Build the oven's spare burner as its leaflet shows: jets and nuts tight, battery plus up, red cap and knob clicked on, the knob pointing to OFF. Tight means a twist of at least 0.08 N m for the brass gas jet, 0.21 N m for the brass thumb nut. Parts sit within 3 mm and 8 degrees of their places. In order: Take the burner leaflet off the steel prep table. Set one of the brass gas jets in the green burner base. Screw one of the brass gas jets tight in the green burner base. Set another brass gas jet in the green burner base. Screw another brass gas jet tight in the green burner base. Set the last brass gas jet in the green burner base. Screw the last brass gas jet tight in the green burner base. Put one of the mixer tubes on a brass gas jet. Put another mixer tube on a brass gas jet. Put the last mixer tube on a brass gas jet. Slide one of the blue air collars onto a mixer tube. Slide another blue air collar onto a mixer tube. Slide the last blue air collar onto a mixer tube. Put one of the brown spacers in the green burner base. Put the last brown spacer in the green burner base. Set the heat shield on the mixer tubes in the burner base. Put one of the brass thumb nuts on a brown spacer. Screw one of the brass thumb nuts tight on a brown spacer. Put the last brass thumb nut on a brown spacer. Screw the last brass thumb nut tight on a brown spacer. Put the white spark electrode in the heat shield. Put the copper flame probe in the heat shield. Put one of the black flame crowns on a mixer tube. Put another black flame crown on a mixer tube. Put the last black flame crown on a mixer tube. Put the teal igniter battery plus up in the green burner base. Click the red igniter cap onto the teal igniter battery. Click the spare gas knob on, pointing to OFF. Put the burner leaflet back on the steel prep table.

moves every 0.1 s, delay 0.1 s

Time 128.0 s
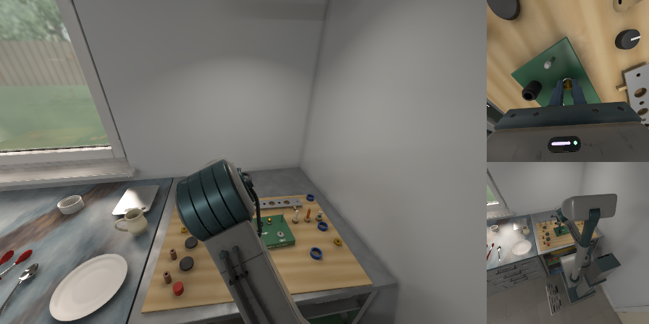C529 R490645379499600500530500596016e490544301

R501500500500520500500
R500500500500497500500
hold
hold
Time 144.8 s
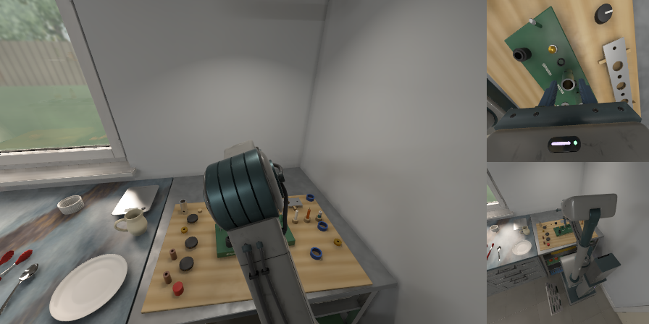C529 R505626383500600500516500599042e500539300

R451494516500462498500
R443504520500456498500e480517516
R439508521500451498500e478520519
R438509521501448498500e480521520
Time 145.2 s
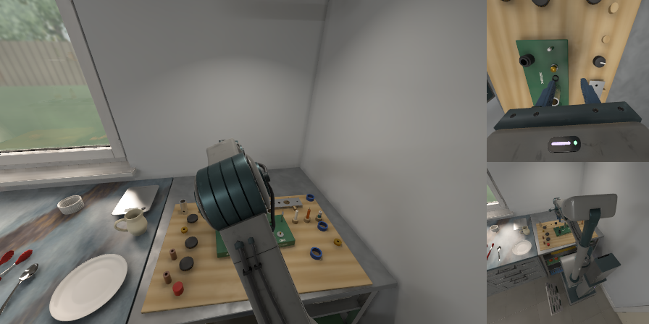C529 R483625391502600501458500591050e493545306

R439509521502447498500e483522521
R439509521502447499500e483524522
R438509522502448499500
R438509522502450500500
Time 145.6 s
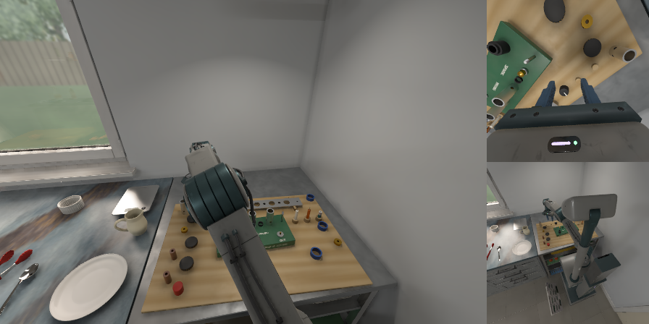C529 R459629399503600505408501539050e486555315

R441509520502456500500
R445508519502463501500
R453507516502471501500
R463507513502479501500
